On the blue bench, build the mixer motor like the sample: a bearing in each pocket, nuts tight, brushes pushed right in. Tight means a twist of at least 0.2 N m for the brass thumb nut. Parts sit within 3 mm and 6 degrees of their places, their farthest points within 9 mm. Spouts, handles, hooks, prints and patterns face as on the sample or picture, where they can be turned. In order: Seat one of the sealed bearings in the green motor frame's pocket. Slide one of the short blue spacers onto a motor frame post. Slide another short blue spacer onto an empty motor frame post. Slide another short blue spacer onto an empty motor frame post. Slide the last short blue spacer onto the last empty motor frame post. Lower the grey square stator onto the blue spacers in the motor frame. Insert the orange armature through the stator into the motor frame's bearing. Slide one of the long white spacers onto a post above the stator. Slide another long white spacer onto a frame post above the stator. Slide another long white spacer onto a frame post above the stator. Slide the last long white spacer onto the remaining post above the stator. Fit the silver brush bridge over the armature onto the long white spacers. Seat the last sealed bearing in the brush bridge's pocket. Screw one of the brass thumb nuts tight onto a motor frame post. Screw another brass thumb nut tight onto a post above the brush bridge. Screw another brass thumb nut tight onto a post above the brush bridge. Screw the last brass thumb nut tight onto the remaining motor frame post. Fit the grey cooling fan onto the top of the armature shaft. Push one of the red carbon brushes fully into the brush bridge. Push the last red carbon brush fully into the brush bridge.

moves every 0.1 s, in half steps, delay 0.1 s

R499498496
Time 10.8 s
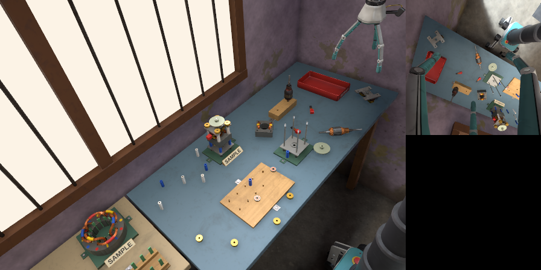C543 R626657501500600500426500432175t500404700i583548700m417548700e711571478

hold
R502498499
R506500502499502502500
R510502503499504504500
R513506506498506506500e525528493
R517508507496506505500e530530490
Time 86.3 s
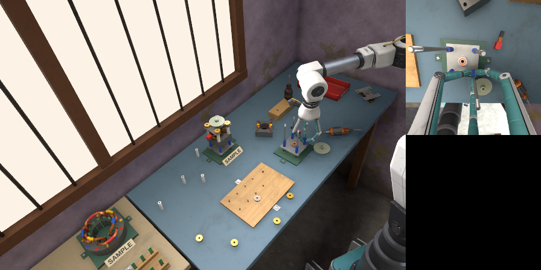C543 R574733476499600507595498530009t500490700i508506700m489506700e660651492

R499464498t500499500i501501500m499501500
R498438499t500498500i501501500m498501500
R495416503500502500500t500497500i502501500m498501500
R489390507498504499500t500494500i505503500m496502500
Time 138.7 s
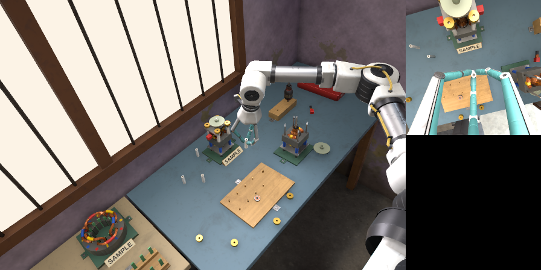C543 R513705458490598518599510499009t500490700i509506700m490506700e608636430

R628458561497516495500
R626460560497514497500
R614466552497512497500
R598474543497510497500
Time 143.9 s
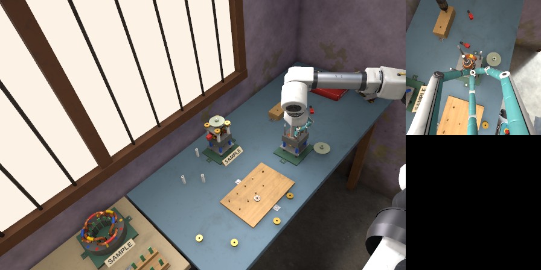C543 R563711466519589541552526418009t500487701i511504701m492500699e636641422

Rm500504501
Ri495498498m500505501
Rt500506498i497497498
R502496494i498497499m501502500
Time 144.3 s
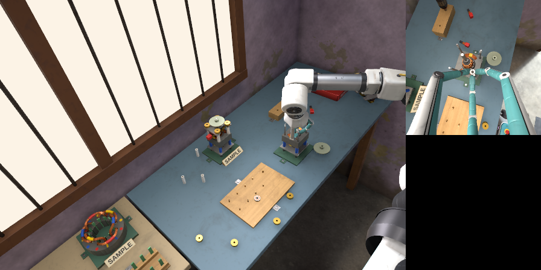C543 R563712466519589541552526418011t500486701i510505701m491503700e637642422

R499486496
R499474498
R499460498
R499448496
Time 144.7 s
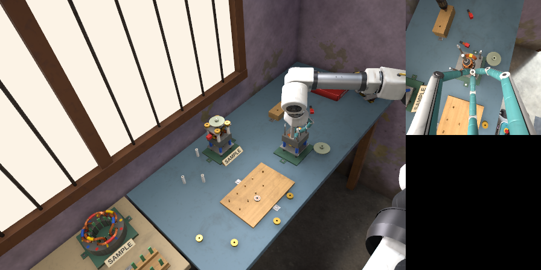C543 R563710466519590540552526418012t500487701i511505701m490504700e637641422

R499444496
R499446496m503499499e501480496
R499452498t500503499i496496498e501484498
R501460498i496495498
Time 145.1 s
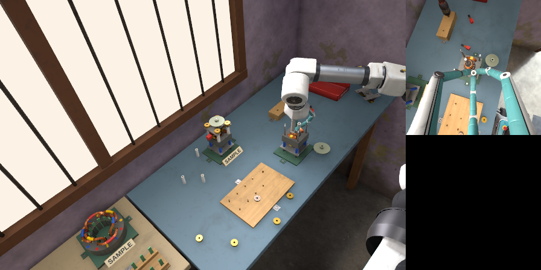C543 R562701466519590540552526418010t500488700i511507701m492504700e636639422

R501474496
Rm500499500
hold
R499496498
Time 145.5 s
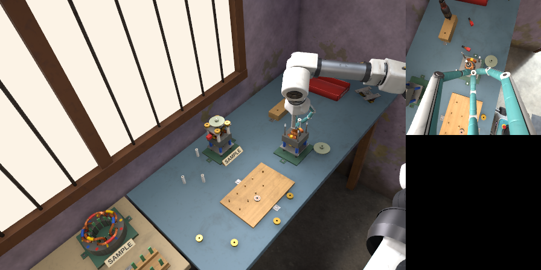C543 R563697466519590540552526418009t500488700i511506701m492503699e636637422

hold
hold
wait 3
R499498496494500500500
R500500494487500500500
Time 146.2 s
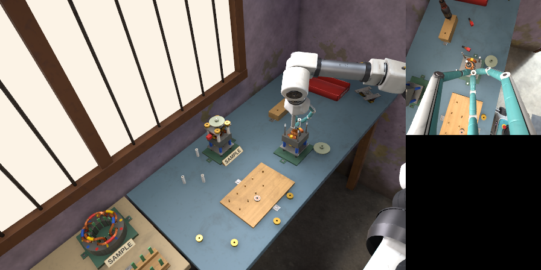C543 R562697466519590540552526418009t500488700i511506701m492503699e636637422

R500500492483500501500
R500500492485500502500
R500498494489500501500
hold
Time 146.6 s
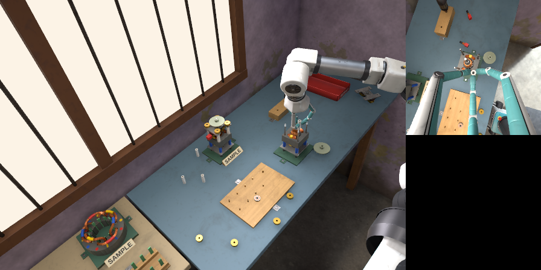C543 R562698464518593532551519416009t500488700i511506701m492503699e636637422

hold
hold
R499496496
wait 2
R499504496
R499514496
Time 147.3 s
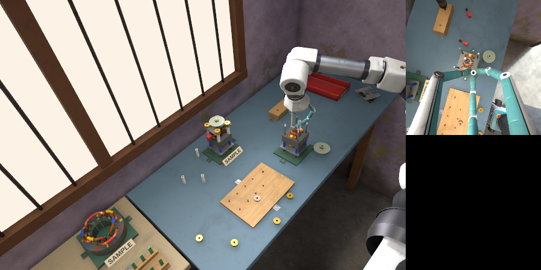C543 R562698464518593530551517416009t500488700i511506701m492503699e635637422

R501530496
R501542496
R501558498
R499564498
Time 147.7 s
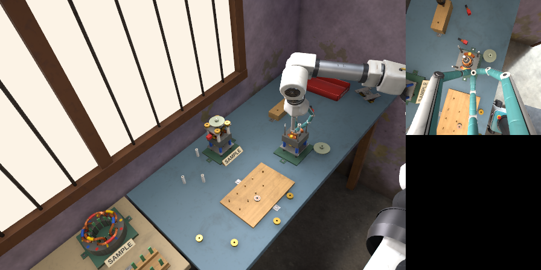C543 R562704464518593530551517416009t500488700i511506701m492503699e636639423

R501558498
R499542496
R501522496
hold
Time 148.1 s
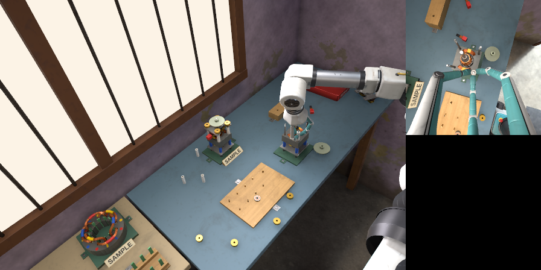C543 R562713464518593530551517416009t500488700i511506701m492503699e636642423

hold
hold
R499494498t500502499i497496499
R499490498t500501500i499499500
R496478493t500499500i501500500
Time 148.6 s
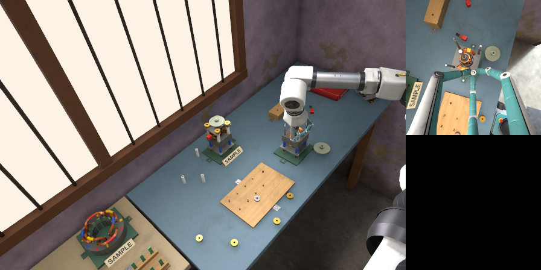C543 R562714464518593530551517416009t500488700i511506701m492503699e636642423

R491462487i501501500m498501500
R480440482499500502500t500498500i502501500
R464428481t500498500i502501500m497502500
R427452478496500505500t500495500i504502499m494504500e447472516
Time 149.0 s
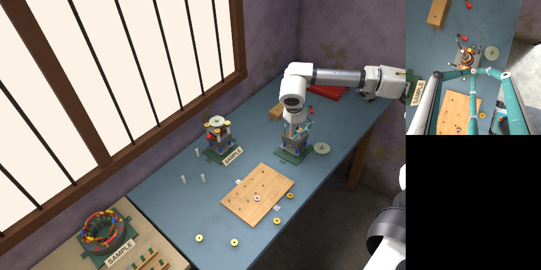C543 R561709463518594530551517416013t500486700i513507701m491504699e635641423

R388492477496500507500t500493499i506503498m492506500e413474526
R361524478493500510500t500495499i504503499
R350534479493498510500i502501499
R350534477492498512500
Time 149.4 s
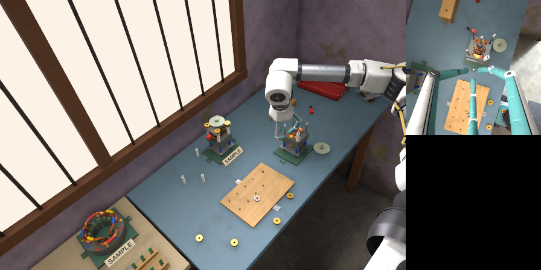C543 R544705459514595528551517416028t500479700i518510700m483509699e622636427

R351534475494498513500
R351536475494498513500
R350536477494498513500
R351536475493498510500
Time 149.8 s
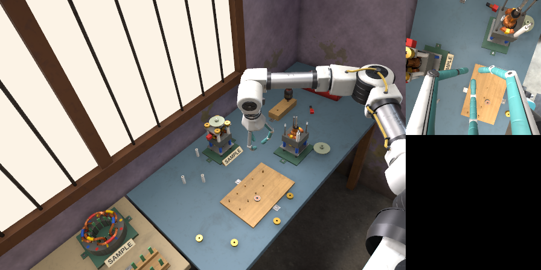C543 R518712456508597524550517415029t500479699i518510699m482510699e600638431

R351534475495500511500
R351536475494500513500e376524482
R352534477494500513500
R352534477494498513500
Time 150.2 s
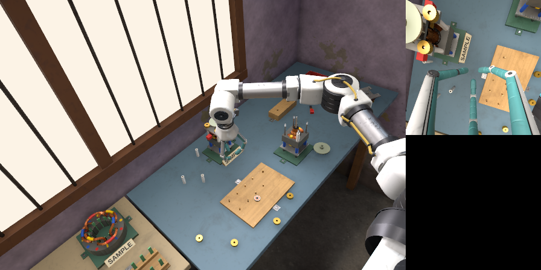C543 R491719452502598519550516415029t500479699i518510699m482510699e578642429

R352534477494498513500
R352536477494498513500
R355534476494498513500
R369532478495498511500
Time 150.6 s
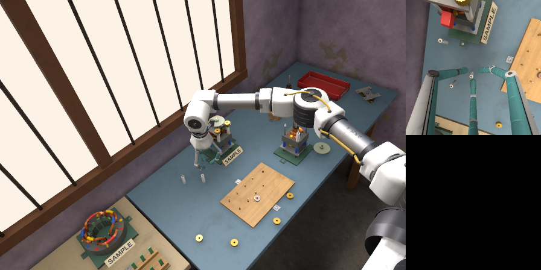C543 R464725448496599515549515414029t500479699i518510699m482510699e555647422

R389530480497500510500
R425530486500500508500
R459528492
R484518497
